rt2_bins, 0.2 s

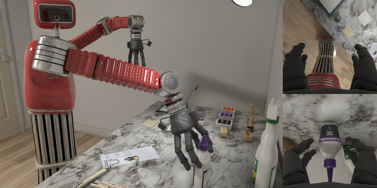R 448 -736 852, 29 -40 -87, 81 59 0, 83, tips 18 -51 147, 18 49 146, -18 49 146, -18 -48 147. L 467 -68 1037, 0 0 -100, 0 -100 0, 126, tips 18 74 147, 18 -74 147, -18 -74 147, -18 74 147. Camera 96 -1237 1207, 31 91 -26, 95 -32 -1

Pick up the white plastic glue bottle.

0 130 125 121 128 128 128 96 128 130 128 128 128 128 128 128 128 128 128 128 128 128 128 128 128 128 0 128 128 128 128 128 128 128 128 128 128 128 128
